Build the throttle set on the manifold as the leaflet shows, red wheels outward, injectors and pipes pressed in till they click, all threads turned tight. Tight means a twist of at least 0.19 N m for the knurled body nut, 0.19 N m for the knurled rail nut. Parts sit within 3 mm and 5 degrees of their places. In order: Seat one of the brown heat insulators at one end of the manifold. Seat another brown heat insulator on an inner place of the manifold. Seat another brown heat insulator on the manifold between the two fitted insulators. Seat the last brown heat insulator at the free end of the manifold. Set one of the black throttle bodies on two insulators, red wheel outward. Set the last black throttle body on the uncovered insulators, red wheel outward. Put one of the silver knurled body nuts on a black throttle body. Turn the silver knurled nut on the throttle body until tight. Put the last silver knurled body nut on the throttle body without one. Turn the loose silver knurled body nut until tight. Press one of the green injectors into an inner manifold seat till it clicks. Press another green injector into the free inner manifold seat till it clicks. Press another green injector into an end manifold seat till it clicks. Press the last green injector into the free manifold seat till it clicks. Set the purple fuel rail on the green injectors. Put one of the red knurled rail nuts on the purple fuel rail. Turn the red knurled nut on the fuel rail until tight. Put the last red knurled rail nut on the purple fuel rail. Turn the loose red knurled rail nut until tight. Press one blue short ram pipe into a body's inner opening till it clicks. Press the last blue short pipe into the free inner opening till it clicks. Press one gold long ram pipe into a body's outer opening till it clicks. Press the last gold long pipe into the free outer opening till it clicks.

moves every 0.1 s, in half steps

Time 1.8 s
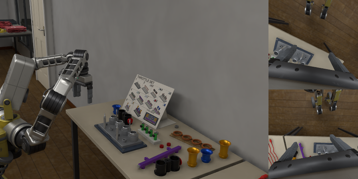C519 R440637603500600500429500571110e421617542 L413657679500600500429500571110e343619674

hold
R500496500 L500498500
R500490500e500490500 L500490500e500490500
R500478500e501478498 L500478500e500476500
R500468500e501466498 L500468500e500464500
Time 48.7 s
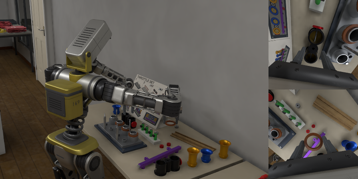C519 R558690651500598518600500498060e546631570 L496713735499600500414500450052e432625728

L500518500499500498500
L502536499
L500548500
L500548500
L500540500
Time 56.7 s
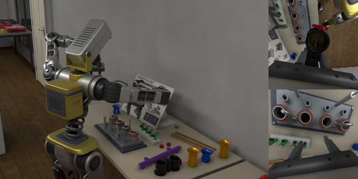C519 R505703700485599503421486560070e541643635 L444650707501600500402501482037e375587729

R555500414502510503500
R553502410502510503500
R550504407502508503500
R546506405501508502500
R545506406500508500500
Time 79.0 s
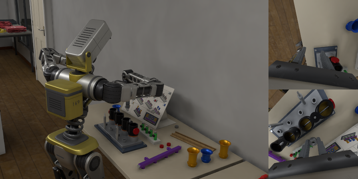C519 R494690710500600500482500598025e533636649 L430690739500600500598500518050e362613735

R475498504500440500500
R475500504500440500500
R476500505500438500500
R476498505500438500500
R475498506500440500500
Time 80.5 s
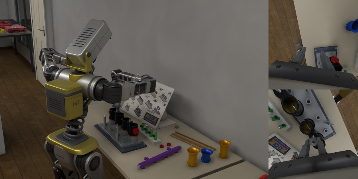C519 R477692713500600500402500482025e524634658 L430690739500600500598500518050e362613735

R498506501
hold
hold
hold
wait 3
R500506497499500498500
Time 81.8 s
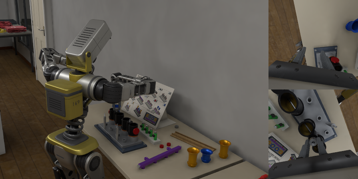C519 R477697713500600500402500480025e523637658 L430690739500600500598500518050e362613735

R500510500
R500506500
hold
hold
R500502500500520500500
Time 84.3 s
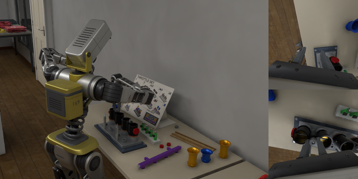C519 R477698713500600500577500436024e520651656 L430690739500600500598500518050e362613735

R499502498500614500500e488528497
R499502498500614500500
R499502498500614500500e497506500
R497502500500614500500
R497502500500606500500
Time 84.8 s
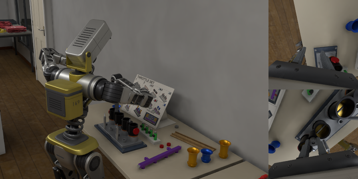C519 R477698713500600500483500402024e519655656 L430690738500600500598500518050e362613735

R497502500500568500500
hold
hold
hold
R498502501500478500511
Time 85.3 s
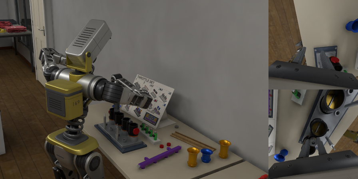C519 R477698713500600500465500406024e518656655 L430690739500600500598500518050e362613735

R498502501500452500500
R498502501500420500500
R500498500500398500500
R500498500500388500500
R500500500500384500500
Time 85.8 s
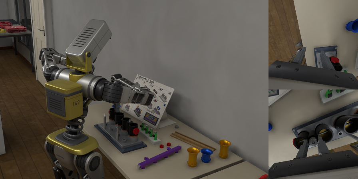C519 R477698713500600500546500411035e520652656 L430690739500600500598500518050e362613735

R500500500500384500500
R500500500500386500500
R500500500498386501500
R500500500498384501500
R500500500500384500500
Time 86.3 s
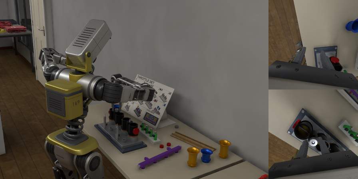C519 R477698713500600500600500499035e522647657 L430690739500600500598500518050e362613735

R500500500500384500500
R500498500500384500500
R500500500500386500500
R500500500500386500500
R500500500500384500500
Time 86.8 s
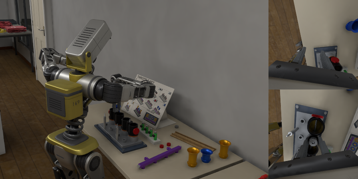C519 R477698713501600500549500587035e523642658 L430690739500600500598500518050e362613735

R500500500498384501500
R500500500498384501500
R500498500500386500500
R500500500500386500500
R500500500500384500500
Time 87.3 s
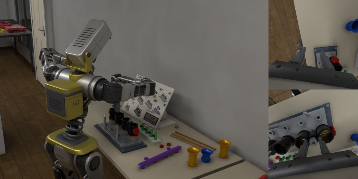C519 R477698713500600500447500585035e523639658 L430690739500600500598500518050e362613735

R500500500500384500500
R500500500498384501500
R500500500497386500500
R500500500500386500500
R500500500500392500500
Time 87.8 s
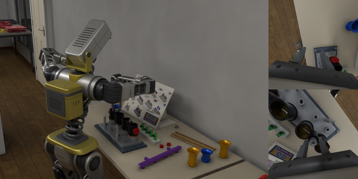C519 R477698713500600500400500494035e523636659 L430690739500600500598500518050e362613735

R500500500500432500500
R500500500500474500500
R500500500500496500500
hold
R500500500500504500465
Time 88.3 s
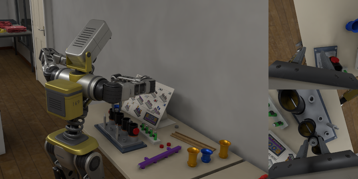C519 R477698713500600500403500474035e523635659 L430690739500600500598500518050e362613735

R500500500500522500500
R500500500500546500500
R500500500500578500500e499514498
R500500500500602500500
R500500500500612500500
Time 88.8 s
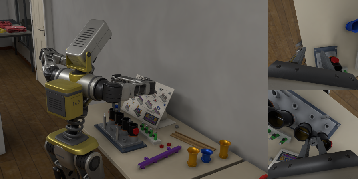C519 R477698713500600500407500537025e523638658 L430690739500600500598500518050e362613735

R500500500502616499500
R500500500502616499500
R500500500500616500500
R500500500500616500500
R500500500500614500500
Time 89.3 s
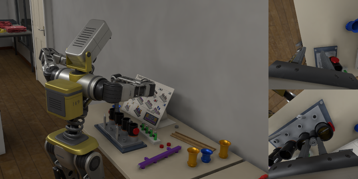C519 R477698713500600500489500599025e523640658 L430690739500600500598500518050e362613735

R500500500500614500500
R500500500502616499500
R500500500502616499500
R500500500500616500500
R500500500502616499500
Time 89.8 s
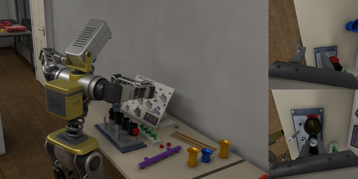C519 R477698713500600500582500557025e522643658 L430690739500600500598500518050e362613735

R500500500502616499500e496518498
R499500498500614500500
R499500498500614500500
R499500498500616500500
R499500498500616500500
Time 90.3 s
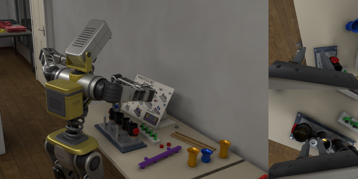C519 R477699713500600500589500455025e522647657 L430690739500600500598500518050e362613735

R499500498499616498500
R499500498499616498500
R499500498500614500500e490524497
R499500498500614500500
R499500498500616500500
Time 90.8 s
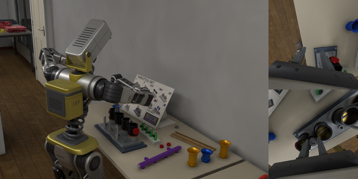C519 R477699713500600500503500400025e520653656 L430690739500600500598500518050e362613735

R499500498500608500500
R499500498500568500500
hold
R500500500500504500500
hold
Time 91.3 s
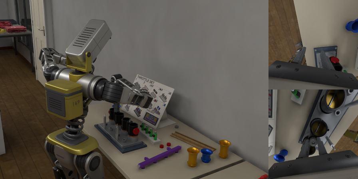C519 R477699713500600500463500407025e518656655 L430690739500600500598500518050e362613735

R500500500500496500510
R500500500500478500500
R500500500500454500500
R500500500500422500500
R500500500500398500500
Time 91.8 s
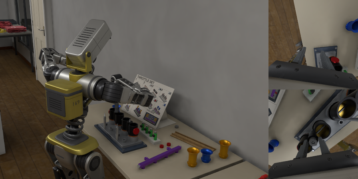C519 R477699713500600500506500400035e519654656 L430690739500600500598500518050e362613735

R500500500500388500500
R500500500500386500500
R500500500500384500500
R500500500500384500500
R500500500500384500500
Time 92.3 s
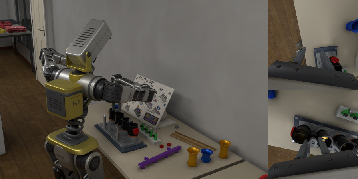C519 R477699713500600500590500457035e521648657 L430690739500600500598500518050e362613735

R500500500500384500500
R500500500500384500500
R500500500498386501500
R500500500500386500500
R500500500500384500500e501492502
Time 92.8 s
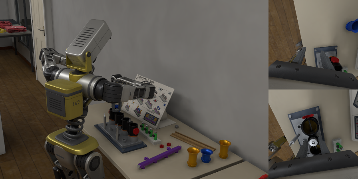C519 R477699713500600500581500559035e523643657 L430690739500600500598500518050e362613735

R500500500500384500500
R500498500500384500500
R500498500500384500500
R500500500498384501500
R500500500500386500500
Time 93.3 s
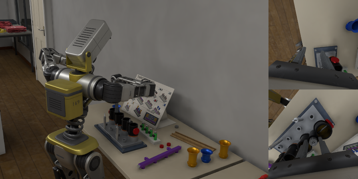C519 R477699713500600500486500599035e523640658 L430690739500600500598500518050e362613735

R500500500500386500500
R500500500499384498500
R500500500500384500500
R500500500498384501500
R500500500498384501500
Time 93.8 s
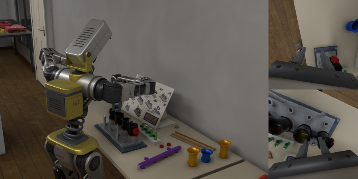C519 R477699713500600500406500535035e523637658 L430690739500600500598500518050e362613735

R498500501500384500500
R500500500500392500500
R500500500500432500500
hold
hold
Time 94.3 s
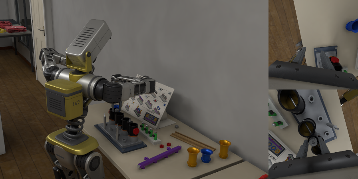C519 R477699713500600500404500473035e523636659 L430690739500600500598500518050e362613735

hold
R500500500500522500465
R500500500500548500500
R500500500500578500500
R500500500500602500500
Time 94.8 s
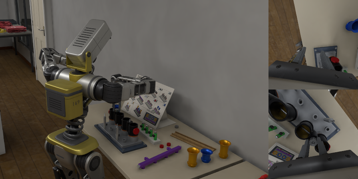C519 R477699713500600500401500516026e523636659 L430690739500600500598500518050e362613735

R500500500500612500500
R500500500500614500500e499516498
R500500500500616500500
R500500500500616500500
R500500500500616500500
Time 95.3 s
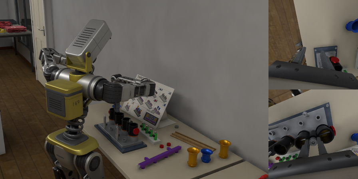C519 R477699713500600500467500594026e523639658 L430690739500600500598500518050e362613735

R500500500502616499500
R500500500502616499500
R500500500500616500500
R500500500500616500500
R500500500500616500500
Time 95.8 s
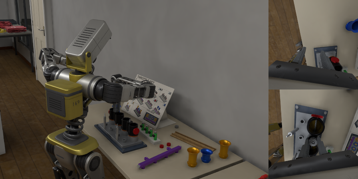C519 R477699713500600500568500574026e523642658 L430690739500600500598500518050e362613735

R500500500500614500500
R500500500500614500500e496522495
R500500500502616499500
R500500500499616498500
R500500500500616500500
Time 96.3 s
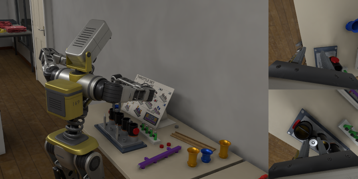C519 R477699713500600500597500476026e522647657 L430690739500600500598500518050e362613735

R500500500502616499500
R500500500500616497500
R500500500499616498500
R500500500500616500500
R500500500500614500500
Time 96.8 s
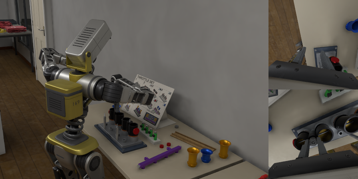C519 R477699713500600500525500403026e520651656 L430690739500600500598500518050e362613735

R500500500500614500500
R500500500500608500500
R500500500500568500500
R500500500500526500500
hold
